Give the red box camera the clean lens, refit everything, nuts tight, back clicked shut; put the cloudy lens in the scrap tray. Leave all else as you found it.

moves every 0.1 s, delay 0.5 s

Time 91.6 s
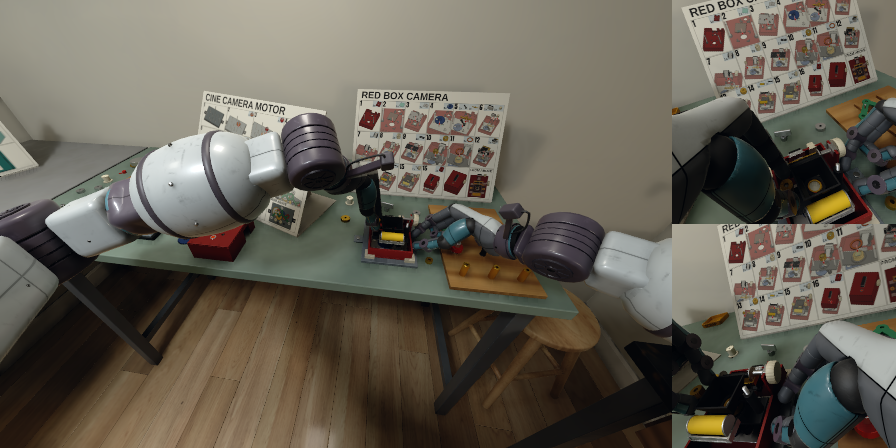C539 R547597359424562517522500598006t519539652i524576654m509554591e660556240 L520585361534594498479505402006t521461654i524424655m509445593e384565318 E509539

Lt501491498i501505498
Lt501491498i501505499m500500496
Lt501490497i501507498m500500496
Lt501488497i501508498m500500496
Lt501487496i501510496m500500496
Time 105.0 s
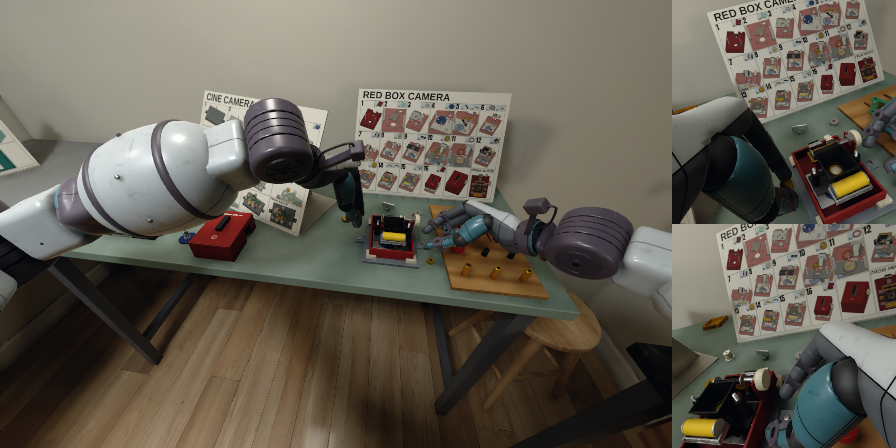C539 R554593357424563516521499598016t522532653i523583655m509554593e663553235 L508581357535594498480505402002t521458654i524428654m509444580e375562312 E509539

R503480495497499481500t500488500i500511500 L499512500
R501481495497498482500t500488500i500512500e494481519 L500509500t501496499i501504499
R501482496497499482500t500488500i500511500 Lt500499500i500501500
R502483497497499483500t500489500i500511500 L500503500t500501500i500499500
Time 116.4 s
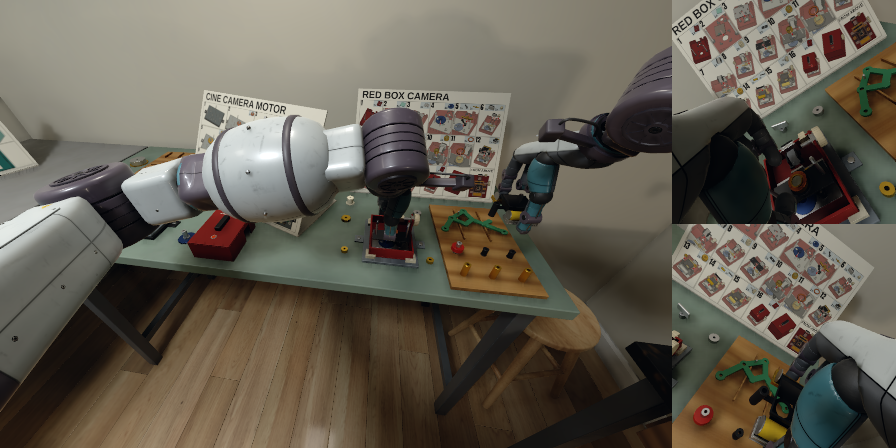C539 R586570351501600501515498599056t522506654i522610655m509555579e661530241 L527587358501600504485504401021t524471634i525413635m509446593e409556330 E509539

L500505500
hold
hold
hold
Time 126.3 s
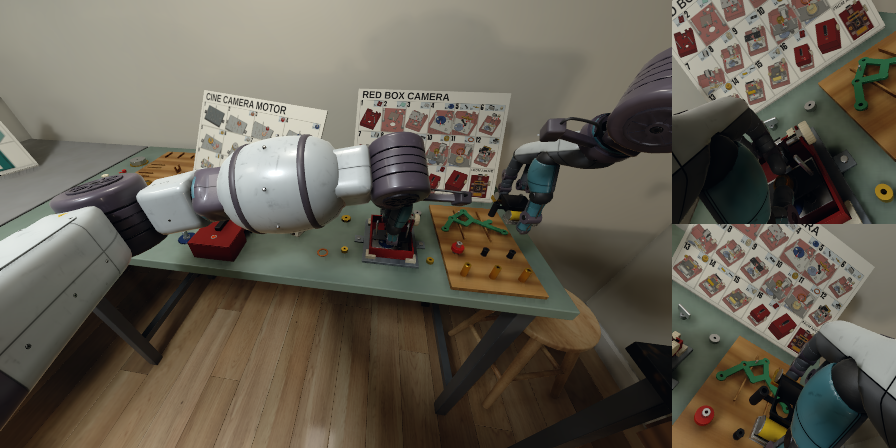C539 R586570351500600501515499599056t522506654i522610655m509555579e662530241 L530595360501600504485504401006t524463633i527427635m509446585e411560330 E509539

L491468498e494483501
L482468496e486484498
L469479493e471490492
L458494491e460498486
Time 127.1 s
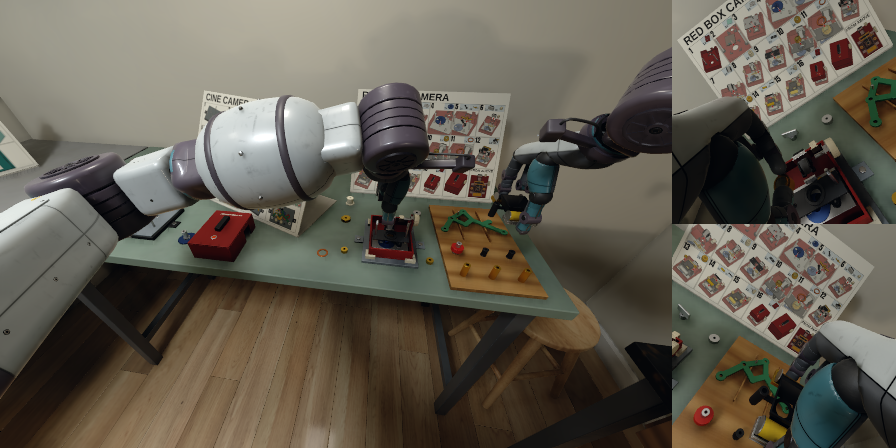C539 R586570351500600501515499599056t522506654i522610655m509555579e661530241 L524580359501600505485505401006t524463633i527427635m509445581e408553331 E509539

L453504490e454500470
L454507490e456500467
L461518492e461504468
L470530494e471508472
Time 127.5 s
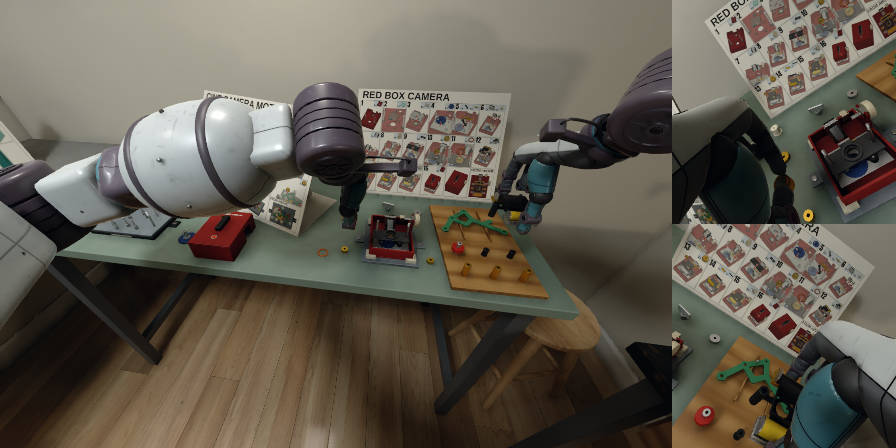C539 R586570351500600501515499599056t522506654i522610655m509555579e662530241 L504580355501600505485505401006t524463633i527427635m509445581e389552323 E509539

L483537497
L494538500
L500531500
L500520500
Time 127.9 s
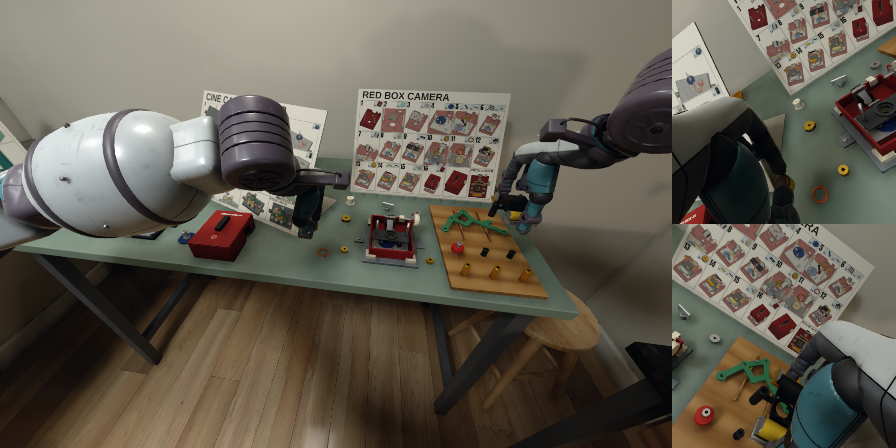C539 R586570351500600501515499599056t522506654i522610655m509555579e662530241 L484583351501600505485505401006t524463633i527427635m509445581e369553309 E509539

L500512500
L500508500
L500505500
hold
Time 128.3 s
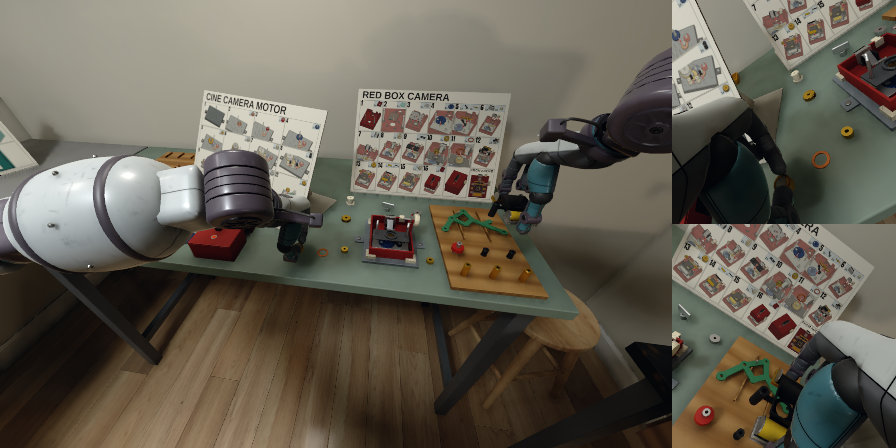C539 R586570351500600501515499599056t522506654i522610655m509555579e662530241 L478599349501600504485504401006t524463633i527427635m509445581e360558300 E509539

hold
L500500500
hold
hold
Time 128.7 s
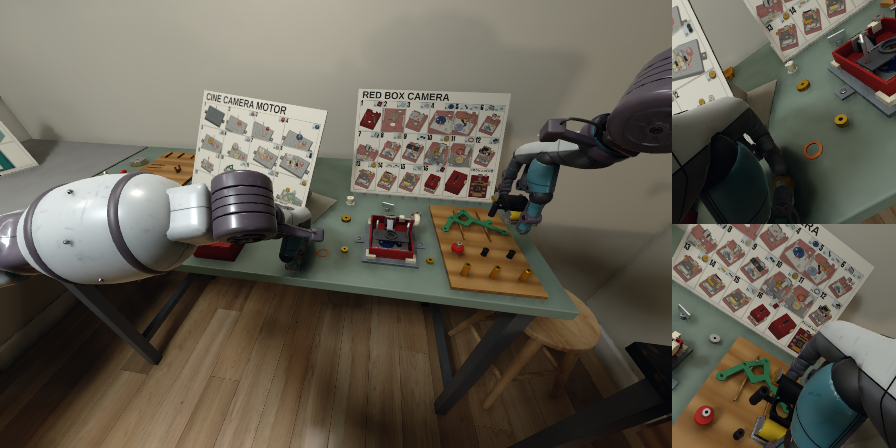C539 R586570351500600501515499599056t522506654i522610655m509555579e662530241 L478603349501600504485504401006t524463633i527427635m509445581e360561299 E509539

hold
Lt500498499i500502499
Lt500499500i500501500
Lt500501500i500499500
Rt502514500i500486501
Lt500502500i500498500
Lt500502500i500498500
Lt500504500i499493500m500501505
Lt500506500i498491500m500500507
Lt500504500i499492500m500500508
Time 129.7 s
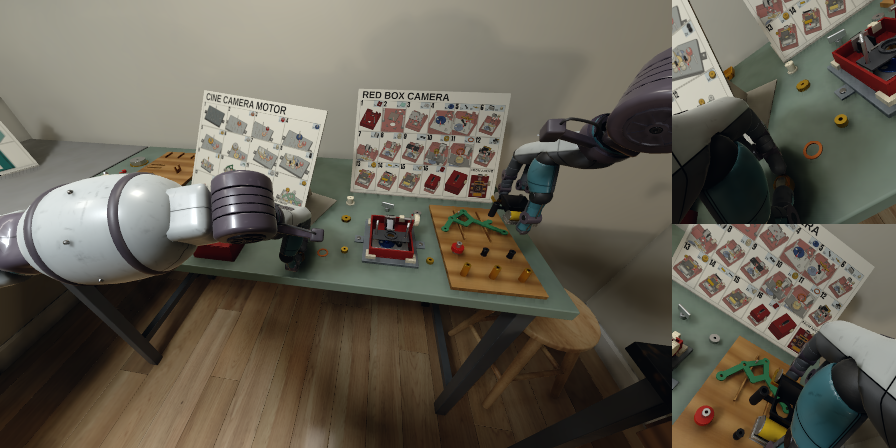C539 R586570351500600501515499599056t522506654i522610655m509555579e662530241 L478603349501600504485504401007t524463633i527427636m509445581e360561299 E509539

Lt500501500m500500507
Rt500513500i502485500 L500496500t500498500
L500487500
L498476500t500499500
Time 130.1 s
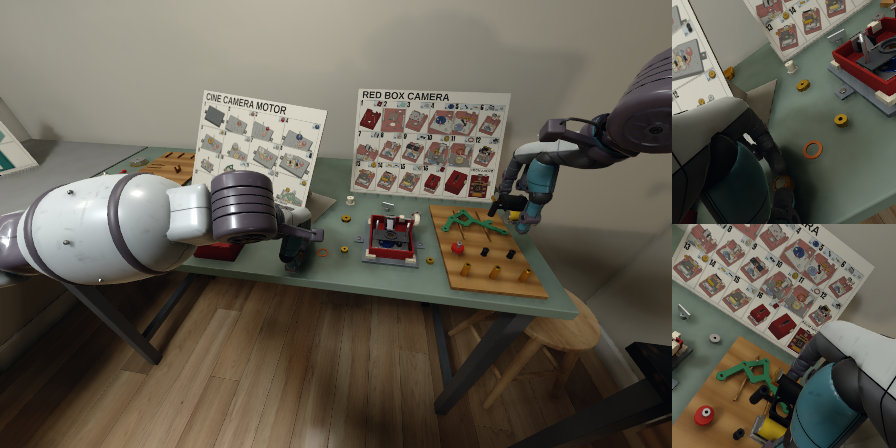C539 R586570351500600501515499599056t523507654i521611656m509555579e662530241 L478603349501600504485504401011t524466633i527424635m509445582e360561299 E509539

L495466501m500500501
Rt499514500i501487501 L490460502e494479499
L481459504500499500500e487476492
L471465508
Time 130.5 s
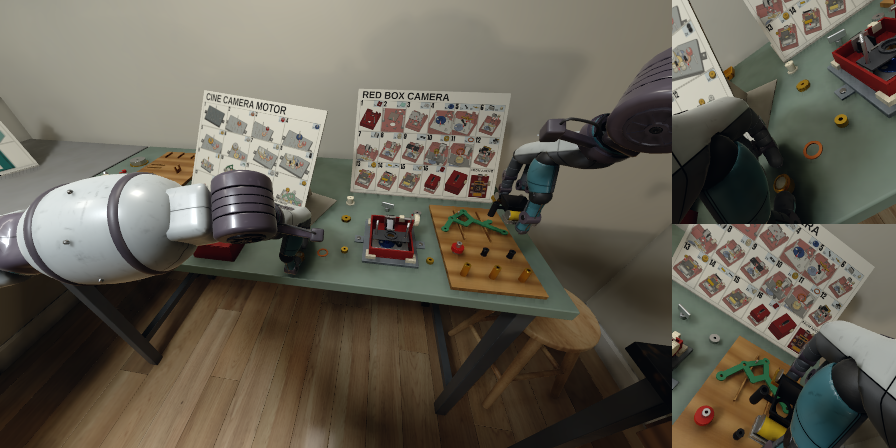C539 R586570351500600501515499599056t523506654i521611655m509555579e662530241 L478603349501600504485504401017t524469633i526416635m509446592e360561299 E509539

Rt500515500i501485500 L460479513499498500500
L453490516499498500500
L451495516500498500500
L451495516500498500500e475489464
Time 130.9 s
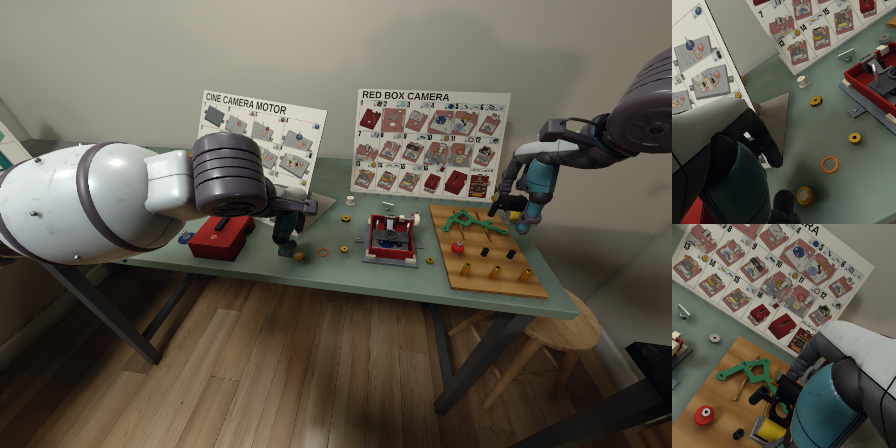C539 R586570351500600501515499599057t523506654i522610655m509555579e661530241 L475589350501600504485504401016t524468633i526416635m509446593e358555299 E509539

L452495516500498500500e477488465
L452495517500497500500e481490468
L452496518500497500500
L452496520501497500500
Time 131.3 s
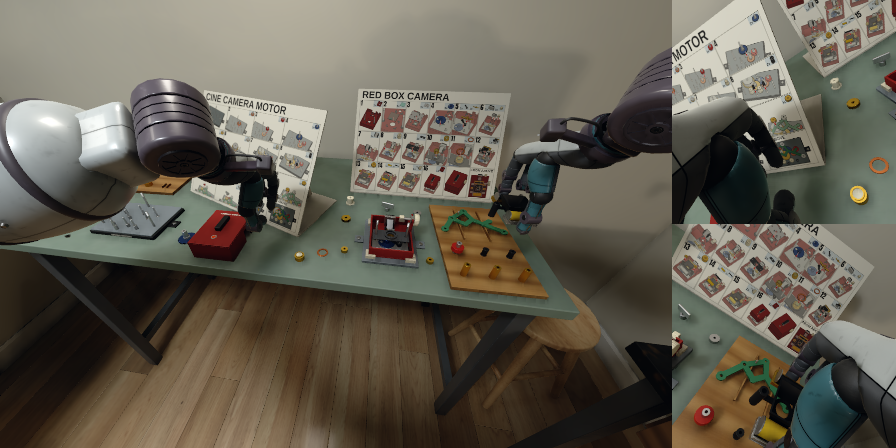C539 R586570351500600501515499599056t522506654i522610656m509555579e662530241 L459579355501600504488504401016t524468633i526416635m509446593e348549289 E509539

L452497521501497500500
L453497522500497500500
L454497524500497500500
L455498526501496500500
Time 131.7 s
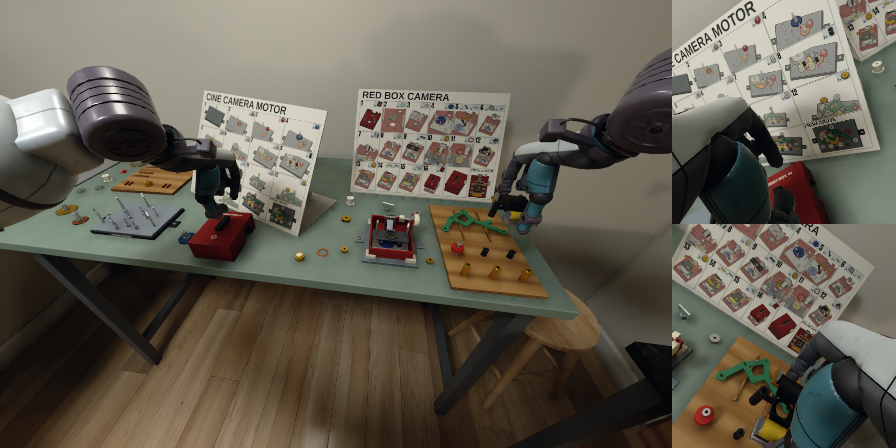C539 R586570351500600501515499599056t522506654i522610655m509555579e662530241 L438577362500600503491503400016t524468633i526416635m509446593e338545274 E509539

L456500526501496501500
L456499527500496501500
L456499527500496500500e499497499
L457499527501496500500
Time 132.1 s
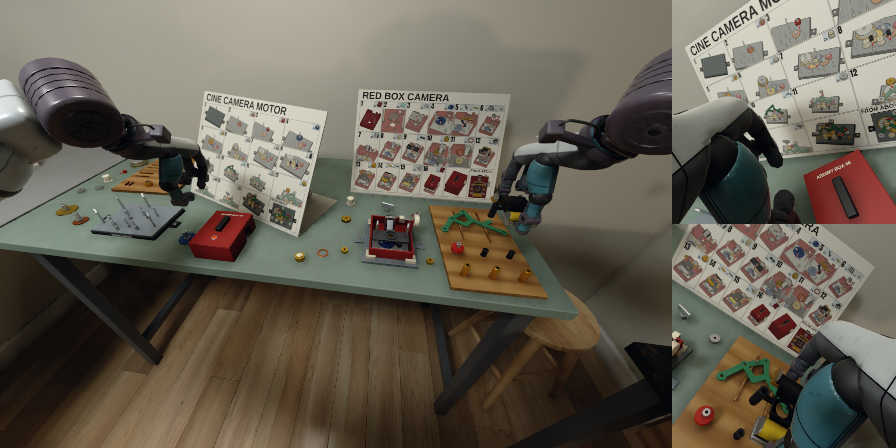C539 R586570352500600501515499599056t522506654i522610655m509555579e662530241 L417576371501600503495503400016t524468633i526416635m509446593e333543264 E509539

L456498527501496501500
L457499527501496501500
L457499527501496500500
L457501528501496500500
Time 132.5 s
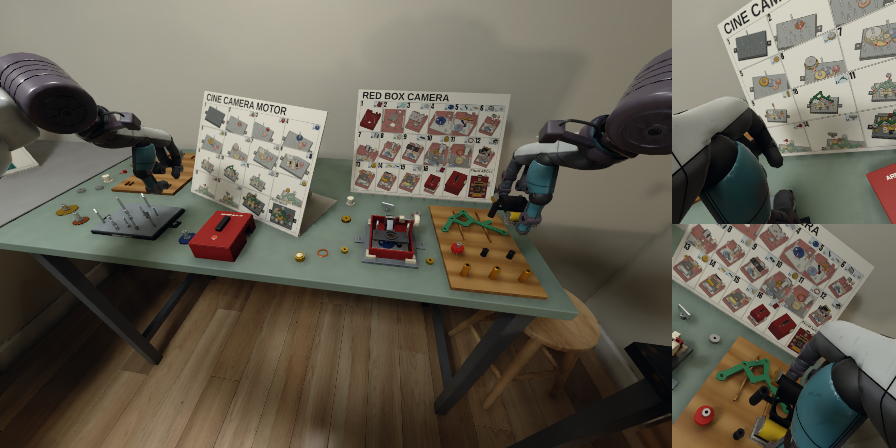C539 R586570352500600501515499599056t522506654i522610655m509555579e662530241 L397575383500600503501503400016t524468633i526416635m509446593e332542261 E509539

L458504528501496501500
L461510529500496501500e507501514
L466519530500497501500e509504517
L471527530501498501500
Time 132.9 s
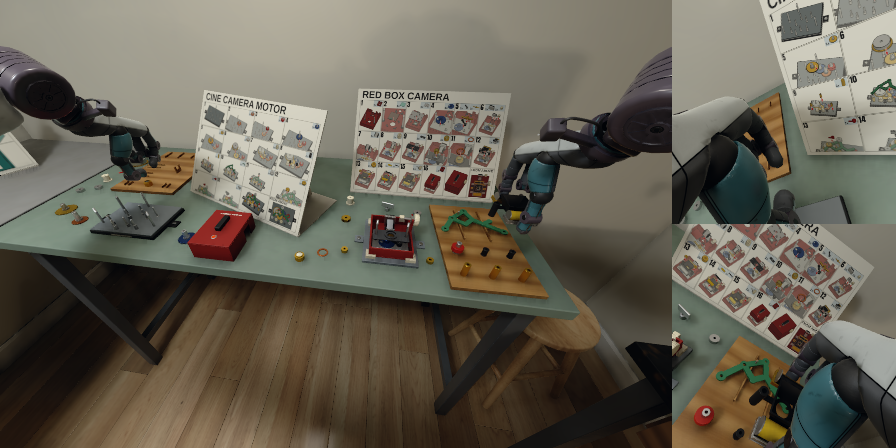C539 R586570351500600501515499599056t522506654i522610655m509555579e662530241 L378574394500600503506503400016t524468633i526416635m509446593e333542263 E509539

L478536528501498501500
L484535524
L489528518501499501500
L494518512
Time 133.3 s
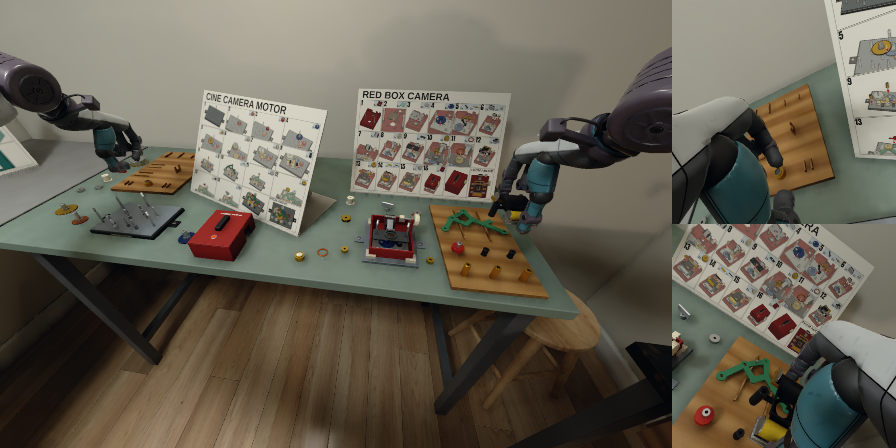C539 R586570351500600501515499599056t522506654i522610655m509555579e662530241 L360576407501600503512503401016t524468633i526416635m509446593e336543269 E509539

L498508505
L501502501
hold
hold
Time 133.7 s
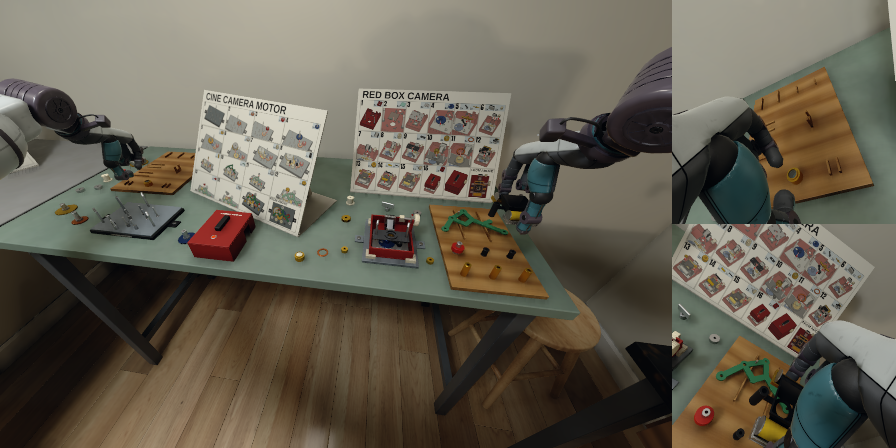C539 R586570351500600501515499599056t522506654i522610655m509555579e662530241 L349589418500600503514503401016t524468633i526416635m509446593e341547278 E509539

L501506508
L502512514
L503513513
L502511508
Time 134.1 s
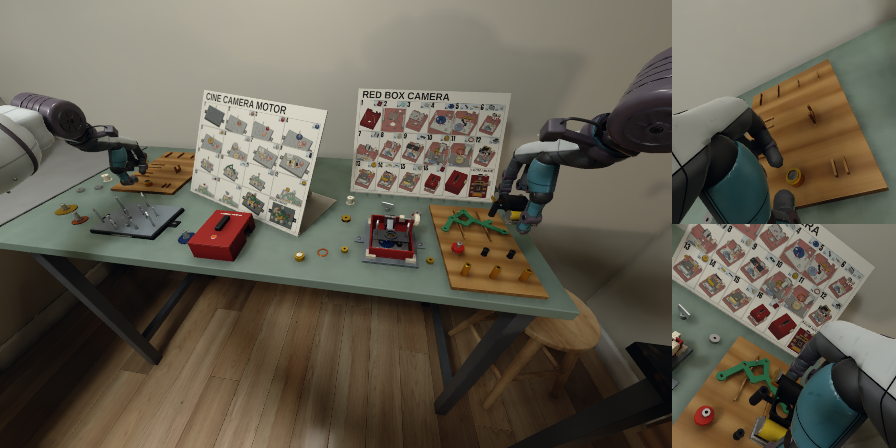C539 R586570351500600501515499599056t522506654i522610655m509555579e662530241 L347594421500600504515504401016t524468633i526416635m509446593e342549280 E509539

L500509503
L499508500
hold
L501502500
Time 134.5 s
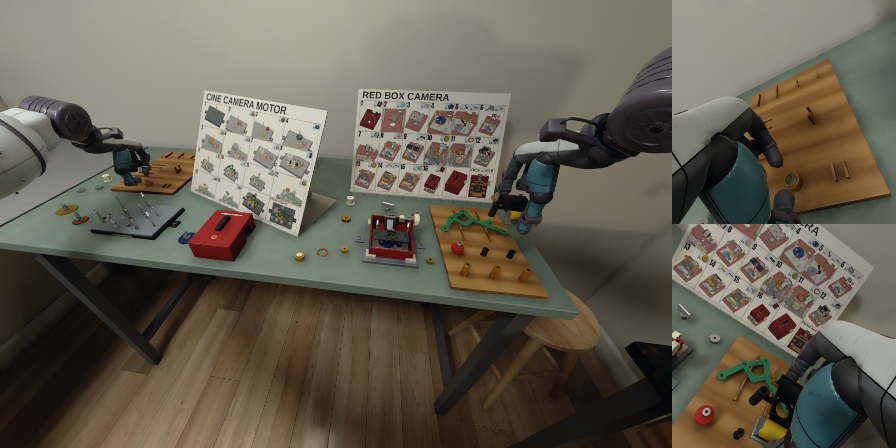C539 R586570351500600501515499599056t522506654i522610655m509555579e662530241 L347596424500600504515504401016t524468633i526416635m509446593e344551283 E509539

hold
L500500500
Lt500499500i500502500
Lt500495500i500505500
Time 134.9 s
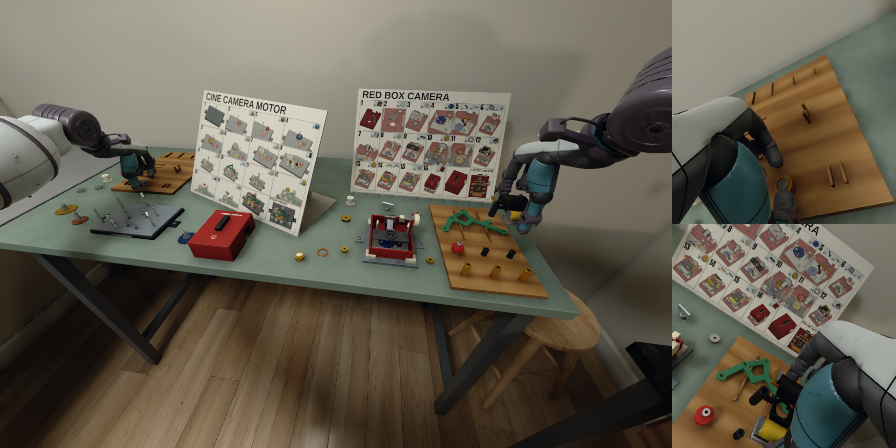C539 R586570351500600501515499599056t522506654i522610655m509555579e662530241 L348601427500600504515504401016t524468633i526416635m509446593e346552285 E509539

Li500505500
Li500505500
Li500505500
Lt500499500i501505500
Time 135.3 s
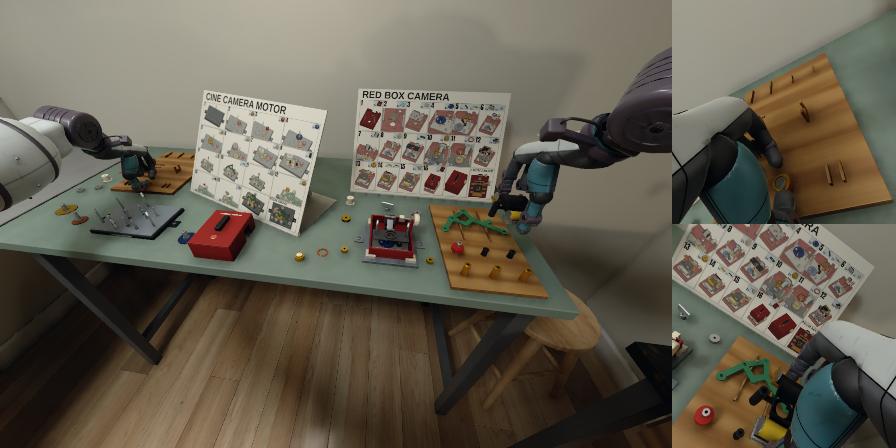C539 R586570351500600501515499599056t522506654i522610655m509555579e662530241 L348601426499600504515504401016t524468633i526416635m509446593e346552285 E509539

Lt500498500i501505500
Lt500497500i501505500
Lt500501499i500501499
Lt500499499i500503498m500500497
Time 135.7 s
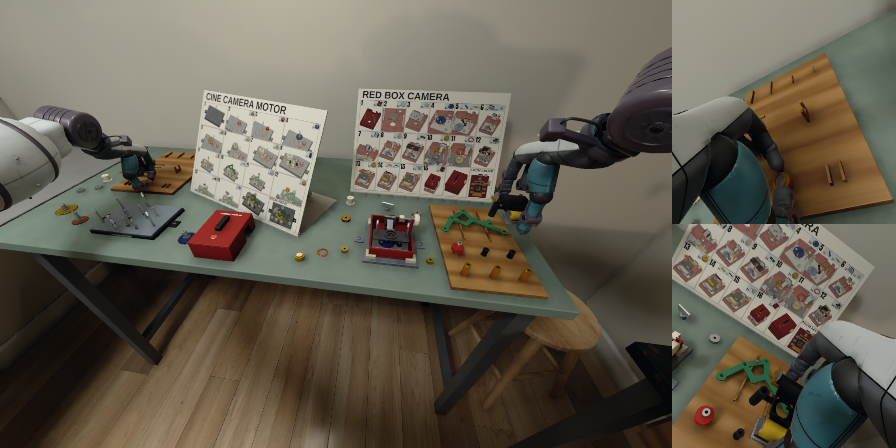C539 R586570351500600501515499599056t522506654i522610655m509555579e662530241 L348601426500600504515504401009t524463633i526421636m509446593e346552284 E509539

Lm500501496
Lt501496499i501503499
Lm500500496
Li501504499m500500496
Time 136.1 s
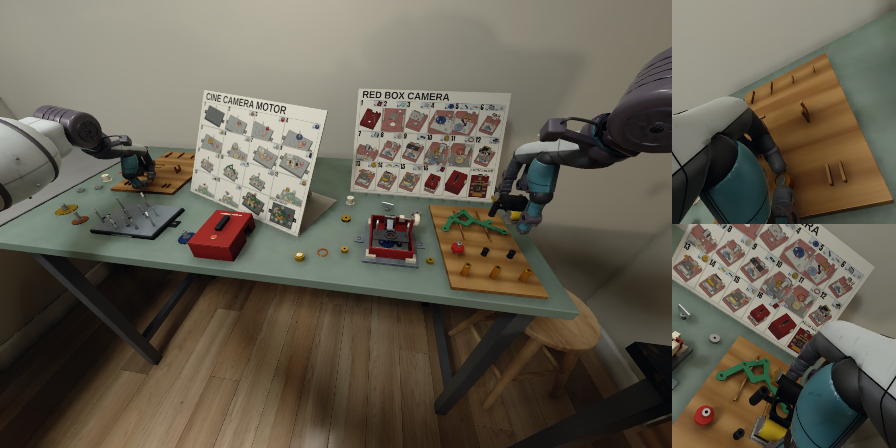C539 R586570351500600501515499599056t522506654i522610655m509555579e662530241 L348601427500600504515504401006t524462634i527426636m509446593e346552285 E509539

Lm500500496
L500499500m500500496
L500492500e499494500
L501483498m500499497
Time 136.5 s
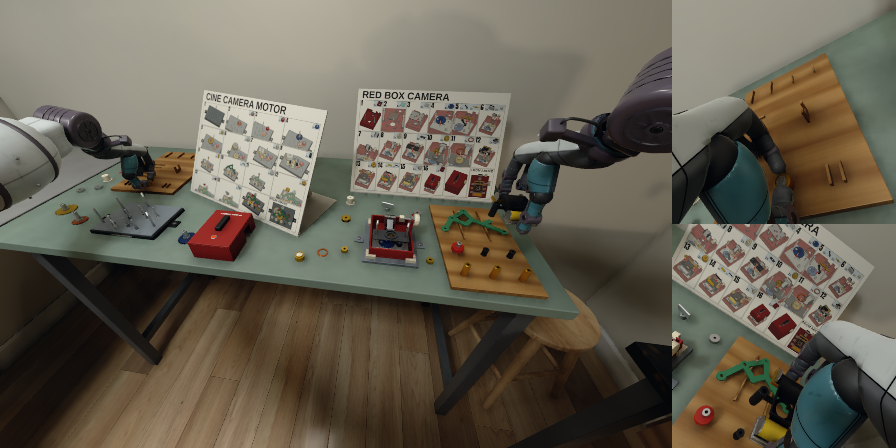C539 R586570351500600501515499599056t522506654i522610655m509555579e662530241 L348601426500600504515504401005t524462633i527426635m509447589e346552285 E509539

L503472493
L506465487
L509459483500501500500m500499498
L513458480500502500500
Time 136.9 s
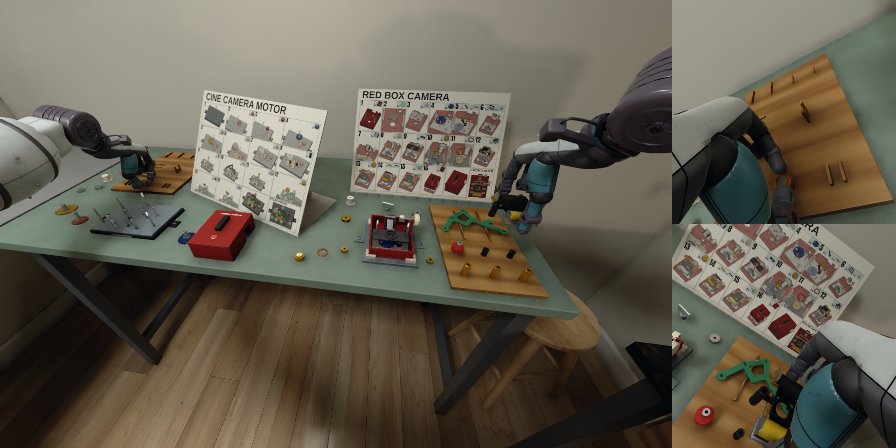C539 R586570351500600501515499599056t522506654i522610655m509555579e662530241 L348601426500600504515504401005t524462633i527426636m509446584e346552284 E509539

L521465476499502500500
L530475473499503499500e489488482
L536486471499504499500e489490481
L539495470499504500500e490495481
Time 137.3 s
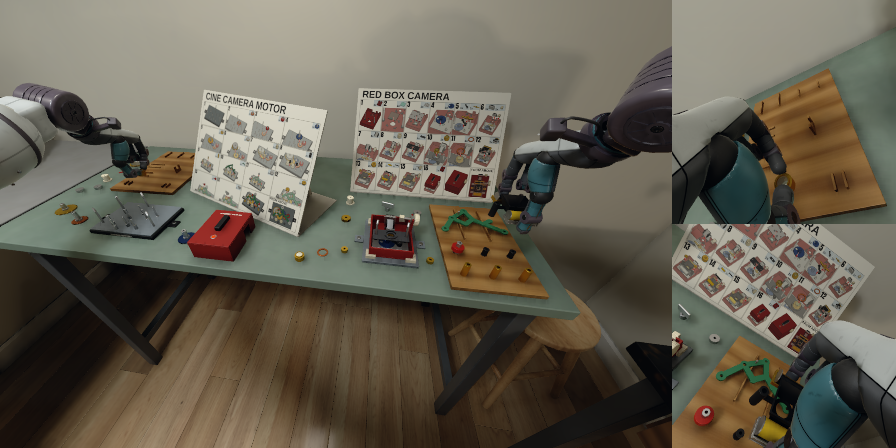C539 R586570351500600501515499599056t522506654i522610655m509555579e662530241 L350588423499600504515504401006t524462633i527427636m509445582e344548282 E509539

L541501470499503500500e492499484
L541502471499503499500
L542501471499504499500
L541501470499504499500
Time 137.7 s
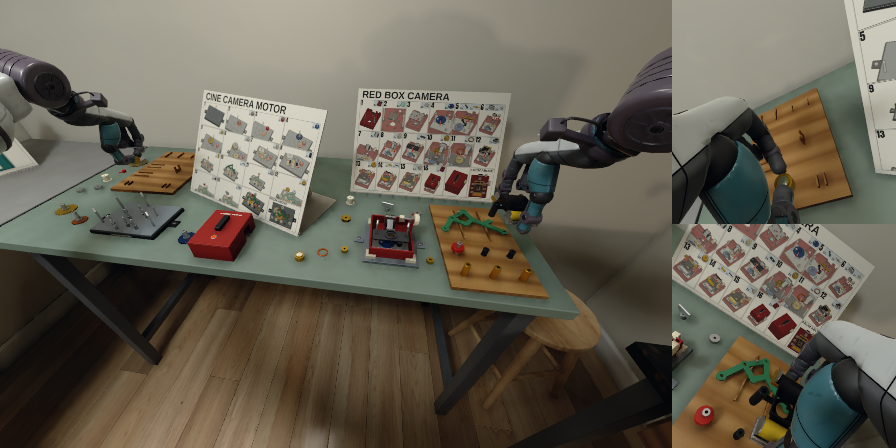C539 R586570351500600501515499599056t522506654i522610655m509555579e662530241 L360574412499600505511505401006t524462633i527427636m509445580e339544275 E509539

L541501470499504499500
L541502470499504499500
L542502470499504499500
L542502471499503499500
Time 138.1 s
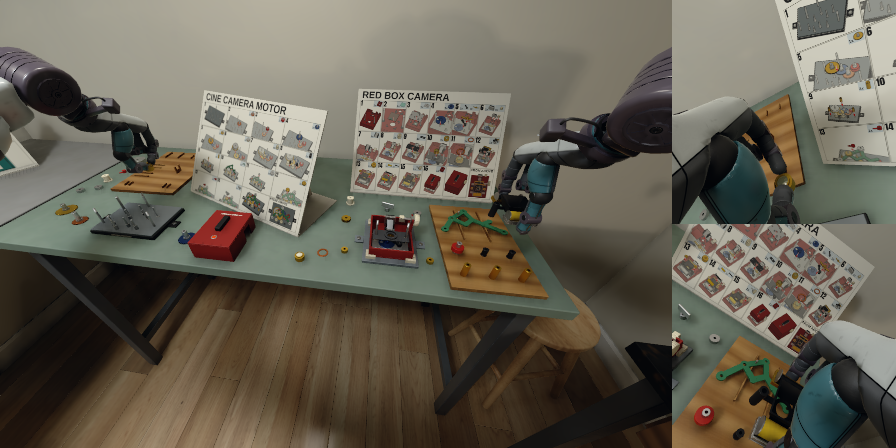C539 R586570351500600501515499599056t522506654i522610655m509555579e662530241 L378574399499600505506505400006t524462633i527427636m509445580e335542267 E509539

L542501471499503500500e500498501
L543502472499504500500e502498505
L544501474499504499500
L545501477499503499500
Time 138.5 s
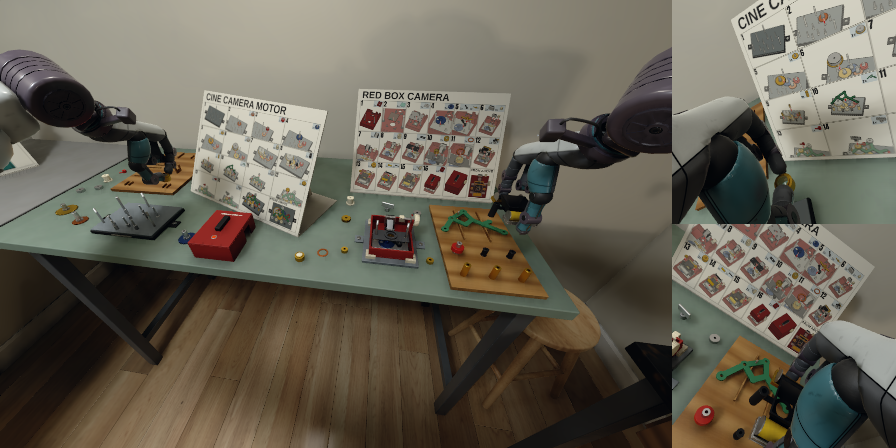C539 R586570351500600501515499599056t522506654i522610655m509555579e662530241 L396575386500600505501505400006t524462633i527427636m509445580e333542263 E509539

L546502480499503500500
L547502482499503500500
L548502485499503499500
L548502487e519505532
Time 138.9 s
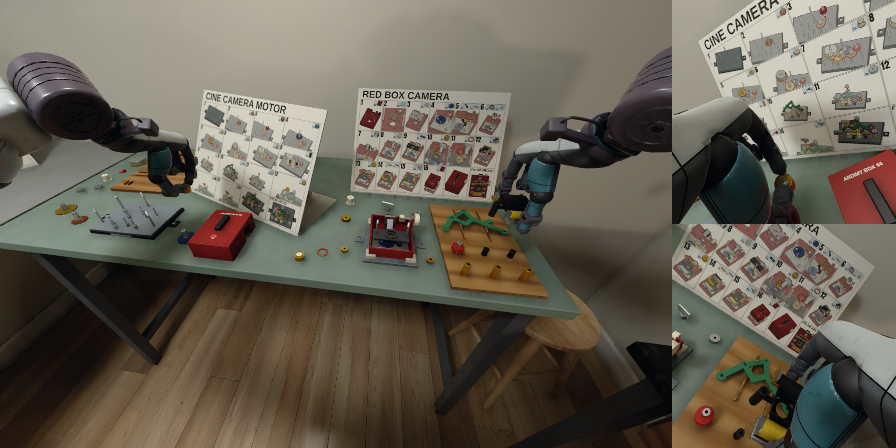C539 R586569351500600501515499599056t522506654i522610655m509555579e661530241 L414574374500600505496505400006t524462633i527427636m509445580e333541263 E509539

L549502488500502500500e522504535
L550501489500503500500e524506536
L550503490499503500500e528508538
L549502491e530507538
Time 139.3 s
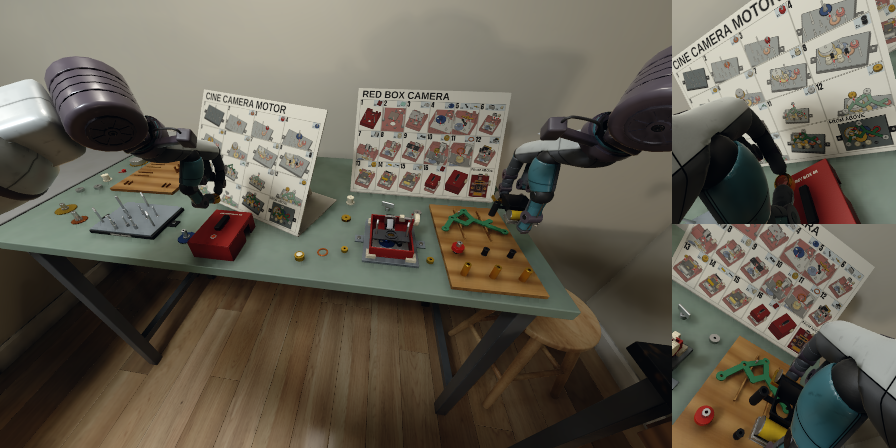C539 R586569351500600501515499599056t522506654i522610655m509555579e662530241 L434575365500600504492504400006t524462633i527427636m509445580e337543271 E509539

L550502492500502500500e535506539
L550501494e536506538
L550502496500501500500e541506538
L550501497500501500500e543505536
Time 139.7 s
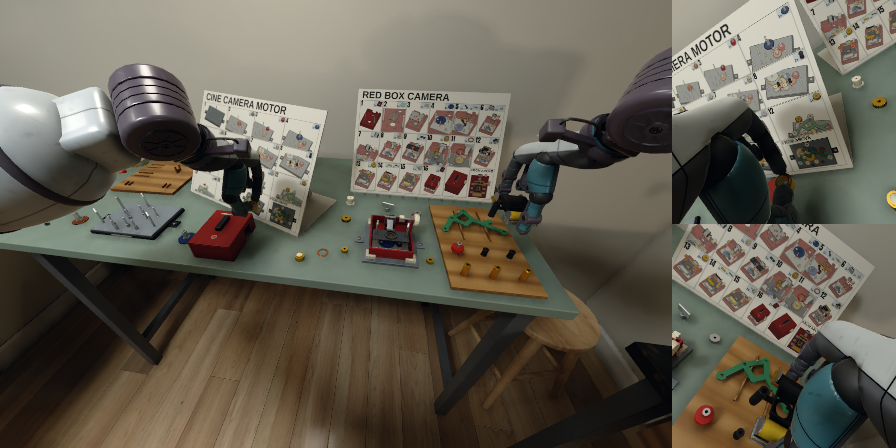C539 R586570351500600501515499599056t522506654i522610655m509555579e662530241 L456576360501600504488504401006t524462633i527427636m509445580e346547286 E509539

L551501499e545503534
L550501500e547502532
L550501501e548503529
L550502501e549502526
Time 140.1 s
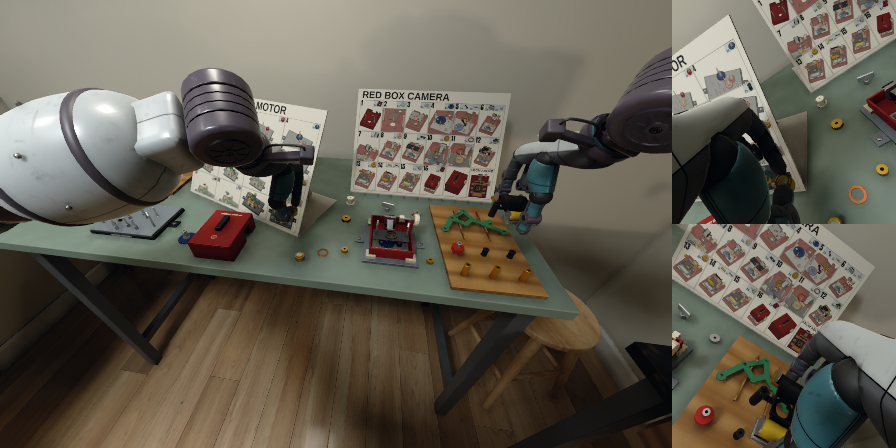C539 R586570351500600501515499599056t522506654i522610655m509555579e662530241 L478577357501600504486504401006t524462633i527427636m509445580e361549303 E509539

L551502501e548501523
L549503501e547502520
L541512502e538506514
L530522502e526511508
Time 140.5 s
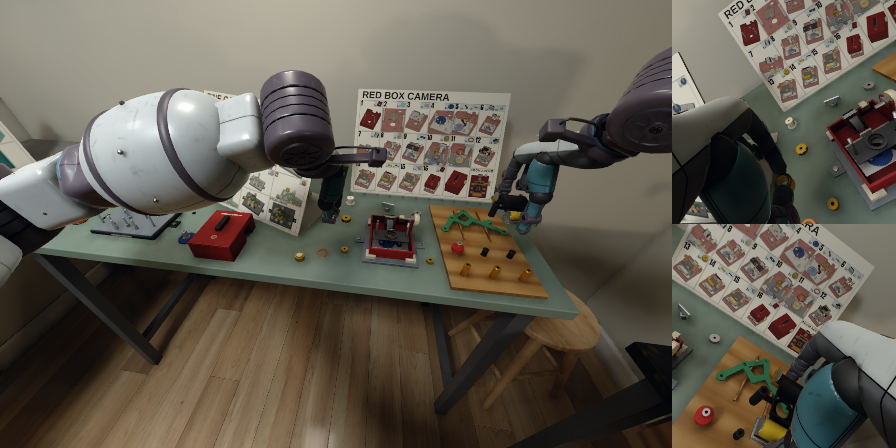C539 R586570351500600501515499599056t522506654i522610655m509555579e662530241 L500578357500600504485504401006t524462633i527427636m509445580e381551318 E509539

L514525502
L502522502
L498513501
hold
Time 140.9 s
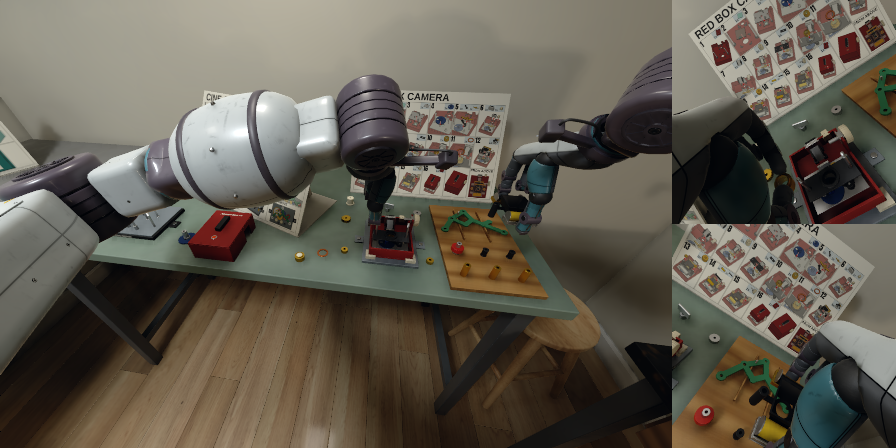C539 R586570351500600501515499599056t522506654i522610655m509555579e661530241 L521579357500600503485503401006t524462633i527427636m509445580e402552329 E509539

hold
hold
L501502502499500496500
L503504503497500493500
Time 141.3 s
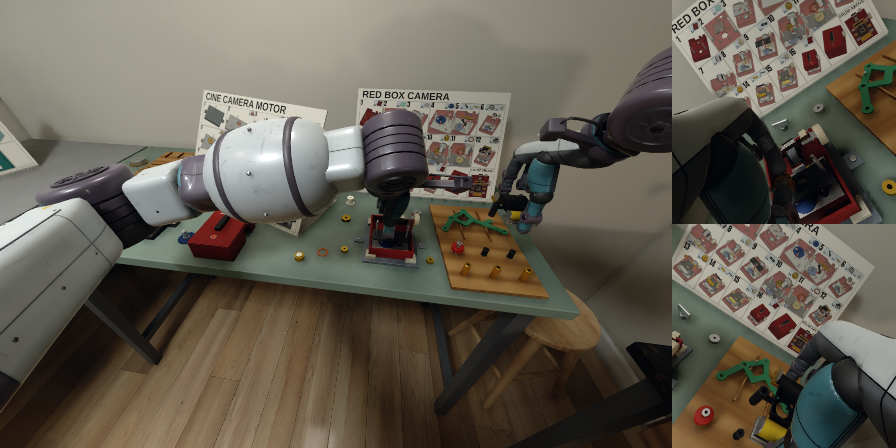C539 R586570351500600501515499599056t522506654i522610655m509555579e662530241 L527589358500600504485504401006t524462633i527427636m509445580e409556330 E509539

L504506504496500491500
L505506505497500490500
L503507503498500493500
L501506501499500497500e496503497
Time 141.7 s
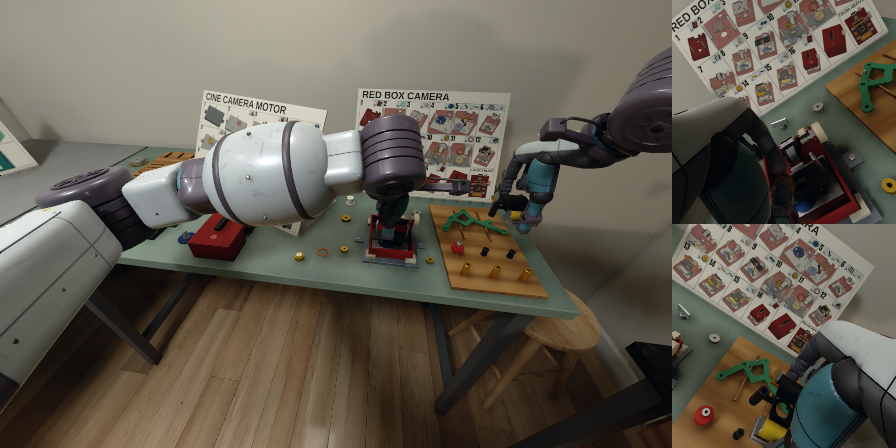C539 R586570351500600501515499599056t522506654i522610655m509555579e661530241 L527589358501600504485504401006t524462633i527427636m509445580e408557330 E509539

L500504500
hold
L500501500
hold
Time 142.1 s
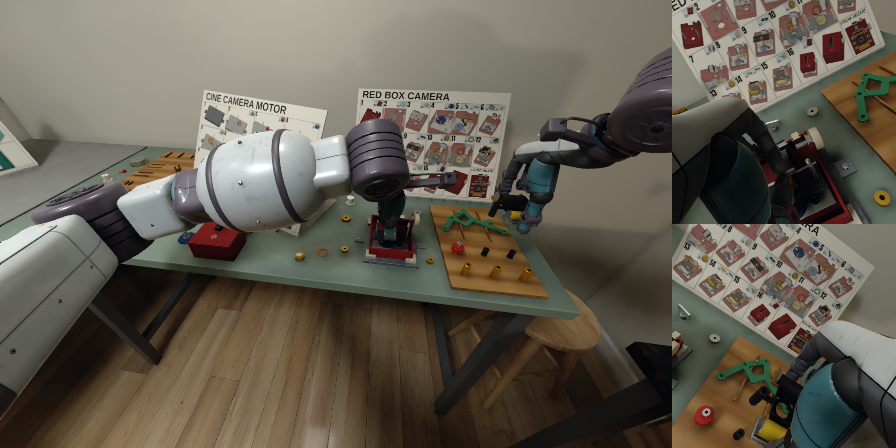C539 R586570351500600501515499599056t522506654i522610655m509555579e662530241 L529592360514599499486501401006t524462633i527427636m509445580e405563328 E509539

hold
L501500500
L501501501
L500503501
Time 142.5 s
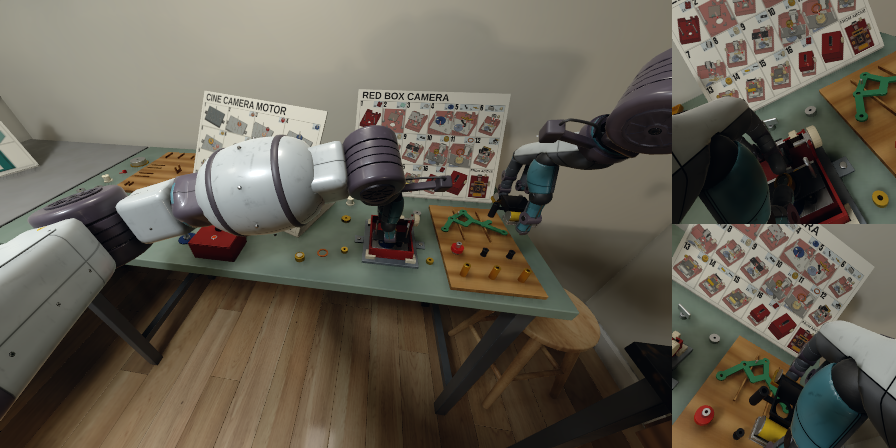C539 R586570352500600501515499599056t522506654i522610655m509555579e662530241 L529594360515599498486501401006t524462633i527427636m509445580e404564327 E509539

L500503500
L500503500
L500503500
hold
hold
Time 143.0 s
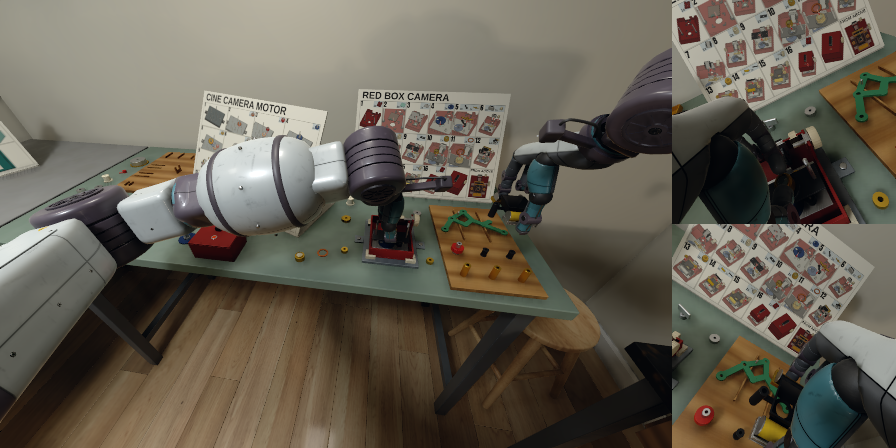C539 R586570352500600501515499599056t522506654i522610655m509555579e662530241 L530594360515599498486501401006t524462633i527427636m509445580e404564327 E509539

Lt501497499i500502499
Lt500499500i500501500
Lt500501500i500499500
hold
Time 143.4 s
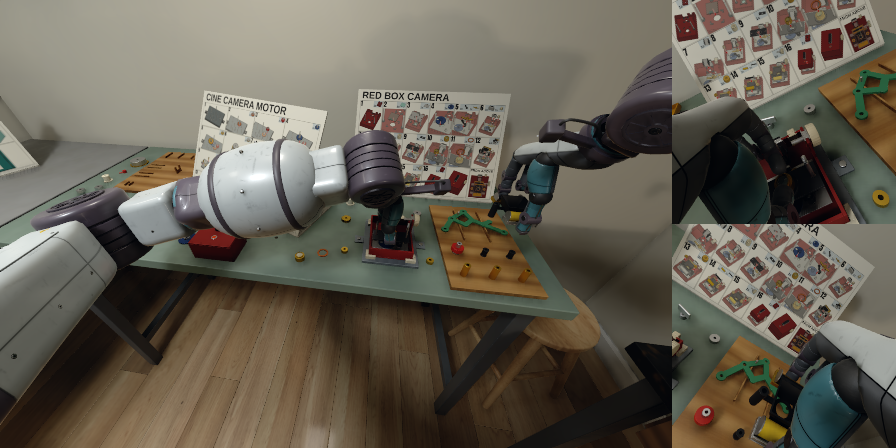C539 R586570352500600501515499599056t522506654i522610655m509555579e662530241 L530596360515599498486501401006t524462633i527427636m509445580e404565327 E509539

Lt500502500i500498500
Lt500503500i500495500m500501503
Lt500505500i499492500m500501507
Lm500501509
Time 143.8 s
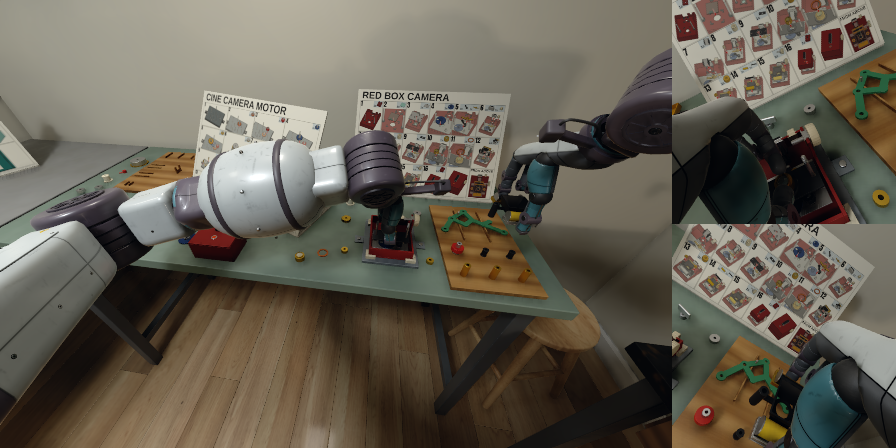C539 R586570352500600501515499599056t522506654i522610655m509555579e662530241 L530595360515599498486501401006t525462633i527426636m509445580e404565327 E509539

Lt500501500m500500508
Lm500500507
L500499500
L500491499t500499500
L500481499501500502500t499501500i499498499
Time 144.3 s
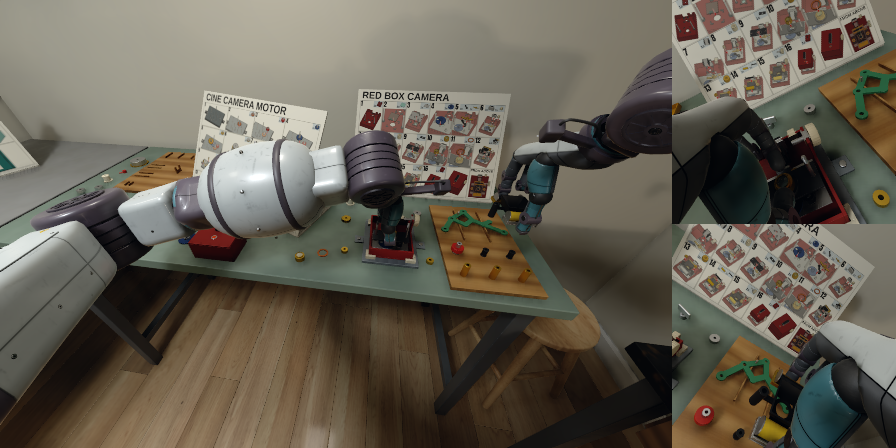C539 R586570351500600501515499599056t522506654i522610655m509555579e662530241 L530595360515599498486501401013t524466633i527420636m509446585e404565327 E509539

L501473498503500507500t500504500i499496499
L498471497504500511500e516471511
L484478495503500510500e499475505
L468488493502500506500e478485495
